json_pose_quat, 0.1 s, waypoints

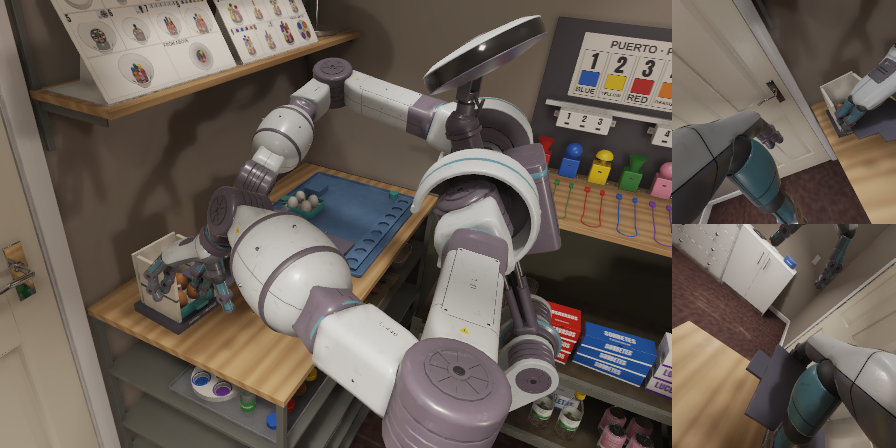R 624 177 168, 16 -3 -99, 25 97 1, 119, tips 21 -14 151, 30 139 148, 5 127 155. L 547 418 304, 1 0 -100, -100 -1 -1, 119, tips 22 14 152, 30 -130 154, 6 -130 154. Base. Camera 94 1073 931, 23 -83 -51, -95 -29 5
{"right": {"position": [0.624, 0.177, 0.168], "rotation": [0.082, 0.126, 0.989, -0.004], "gripper": 0.119, "thumb": [0.021, -0.014, 0.151], "index": [0.030, 0.139, 0.148], "middle": [0.005, 0.127, 0.155]}, "left": {"position": [0.547, 0.418, 0.304], "rotation": [0.004, -0.709, 0.705, -0.002], "gripper": 0.119, "thumb": [0.022, 0.014, 0.152], "index": [0.030, -0.130, 0.154], "middle": [0.006, -0.130, 0.154]}, "base": [0.000, 0.000, 0.000]}

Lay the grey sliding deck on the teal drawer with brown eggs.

{"right": {"position": [0.624, 0.185, 0.138], "rotation": [0.084, 0.123, 0.989, 0.000], "gripper": 0.112, "thumb": [0.020, -0.009, 0.152], "index": [0.030, 0.129, 0.152], "middle": [0.005, 0.126, 0.155]}, "left": {"position": [0.548, 0.417, 0.304], "rotation": [0.000, -0.707, 0.707, 0.000]}}
